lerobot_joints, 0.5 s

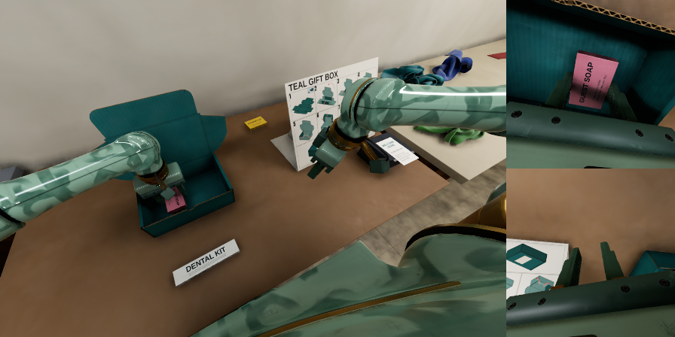R joints 92 85 -85 144 110 -97 65, 347 -304 157, 16 7 -98, -41 91 0, 31. L joints 84 23 -91 89 106 -98 101, 502 79 40, -1 -1 -100, -5 100 -1, 51. Torso joints 278. Base. Head -25 52. Camera 159 -32 525, 56 -26 -79, -42 -91 0
{"right_j1.pos": 91.6, "right_j2.pos": 84.6, "right_j3.pos": -84.9, "right_j4.pos": 143.7, "right_j5.pos": 110.3, "right_j6.pos": -96.7, "right_j7.pos": 64.5, "right_grip.pos": 28, "left_j1.pos": 84.1, "left_j2.pos": 22.6, "left_j3.pos": -91.4, "left_j4.pos": 89.3, "left_j5.pos": 106.1, "left_j6.pos": -98.4, "left_j7.pos": 100.6, "left_grip.pos": 47, "t1.pos": 277.6, "forward.pos": 0.0, "left.pos": 0.0, "turn_left.pos": 0.0, "pan.pos": -24.9, "tilt.pos": 52.0}

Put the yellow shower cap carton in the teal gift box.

{"right_j1.pos": 91.6, "right_j2.pos": 84.6, "right_j3.pos": -84.9, "right_j4.pos": 143.6, "right_j5.pos": 110.3, "right_j6.pos": -96.7, "right_j7.pos": 64.5, "right_grip.pos": 28, "left_j1.pos": 81.4, "left_j2.pos": 22.2, "left_j3.pos": -91.6, "left_j4.pos": 87.6, "left_j5.pos": 102.3, "left_j6.pos": -95.8, "left_j7.pos": 98.7, "left_grip.pos": 59, "t1.pos": 277.7, "forward.pos": 0.0, "left.pos": -0.1, "turn_left.pos": 0.0, "pan.pos": -24.8, "tilt.pos": 52.0}
